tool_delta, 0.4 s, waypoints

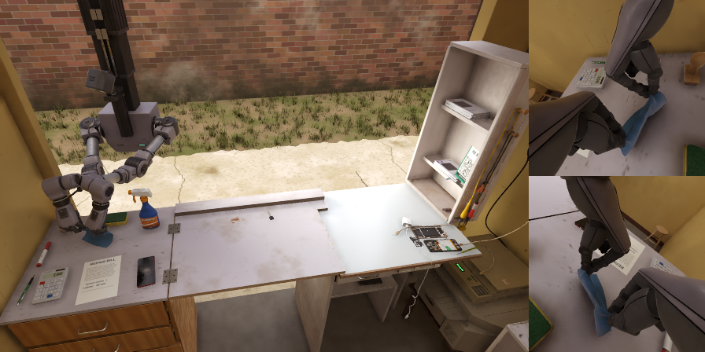R -815 984 1014, 1 95 32, 38 29 -88, 0, tips 15 37 125, 21 49 125, 5 47 125, -12 43 56, -28 40 51. L -716 984 1003, 6 95 31, 52 -30 80, 0, tips 13 -41 125, 21 -50 125, 5 -46 125, -12 -43 56, -28 -40 50. Base. Camera 1086, 0 57 82, 100 0 0

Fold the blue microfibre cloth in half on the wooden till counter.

R504493525509505500500t502521492i499490496m500493496r500499501l500500500 L504507524491505500500t504478492i499512495m500507496r500501500l500501501 B500500500
